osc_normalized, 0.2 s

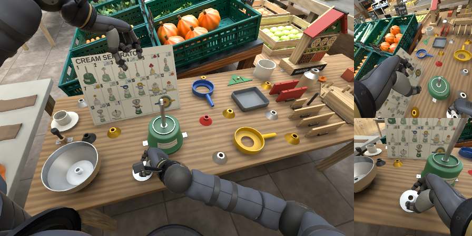R 336 203 825, -17 55 -82, 96 29 0, 24, tips 15 20 124, 15 73 126, 6 44 75, -10 41 66, -22 39 59. L 516 256 1140, -7 -29 -95, -97 24 0, 35, tips 15 -13 124, 15 -81 125, 6 -44 74, -10 -40 67, -22 -39 59. Base. Head 14 50. Camera 124 19 1405, 62 16 -77, 25 -97 0

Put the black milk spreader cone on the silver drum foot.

[0.001, 0.000, -0.089, 0.000, 0.000, 0.000, 0.63, 0.001, 0.021, 0.000, 0.001, -0.023, 0.000, 0.000, 0.000, 0.000, 0.000, 0.000, 0.000, 0.000, 0.000, 0.000, 0.000, 0.000, 0.000, 0.000, 0.000, 0.000, 0.27, 0.000, 0.000, 0.000, 0.000, 0.000, 0.000, 0.000, 0.000, 0.000, 0.000, 0.000, 0.000, 0.000, 0.000, 0.000, 0.000, 0.000, 0.000, 0.000, 0.000]
